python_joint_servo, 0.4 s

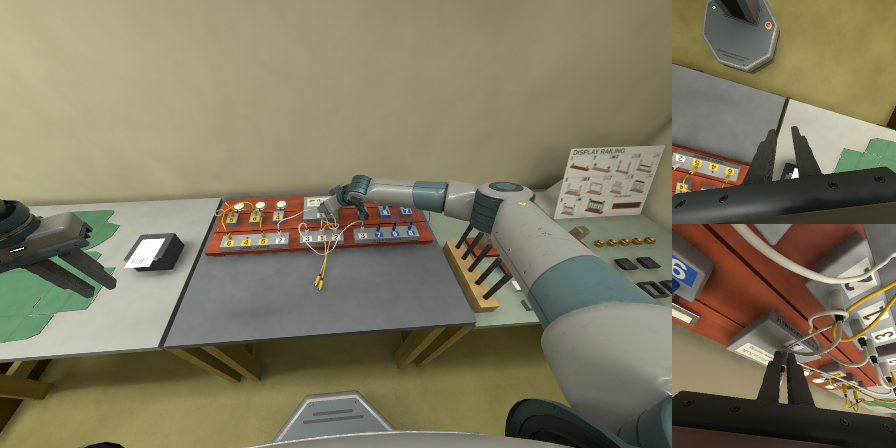R joints 74 24 -94 81 -125 37 -148, 790 -3 84, 52 45 -73, -64 77 2, 10. L joints 101 87 -93 130 -84 96 -112, 394 463 261, 0 0 -100, -42 91 0, 26. Torso joints 757. Base. Camera 135 -4 682, 68 -5 -73, -8 -100 0
right.servo_j([1.288, 0.420, -1.648, 1.417, -2.174, 0.643, -2.582])
right.gripper.move(0.010)
left.servo_j([1.770, 1.520, -1.617, 2.265, -1.466, 1.680, -1.957])
left.gripper.move(0.026)
torso.move(0.757)
base.move(0.000, 0.000, 0.000)

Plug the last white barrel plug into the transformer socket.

right.servo_j([1.260, 0.408, -1.656, 1.381, -2.185, 0.613, -2.592])
right.gripper.move(0.000)
left.servo_j([1.768, 1.515, -1.618, 2.258, -1.467, 1.678, -1.959])
